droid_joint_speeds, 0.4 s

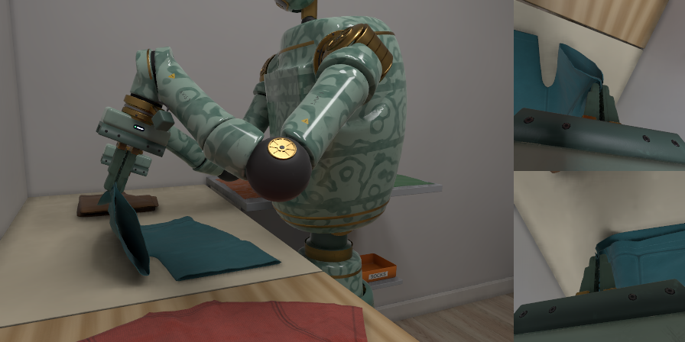R joints 35 -9 -18 97 127 133 51, 542 -85 891, 35 5 -94, -93 -14 -35, 4. L joints 52 36 -37 118 98 -143 26, 508 227 984, 39 5 -92, 89 21 39, 3. Torso joints 324. Base. Camera 434 949 1125, -24 -96 -17, -97 24 0

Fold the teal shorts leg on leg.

[-0.06, 0.01, -0.02, 0.11, -0.01, -0.01, 0.01, 1.00, 0.12, 0.17, -0.21, 0.16, 0.06, 0.11, 0.08, 1.00, 0.001, 0.000, 0.000, 0.000]
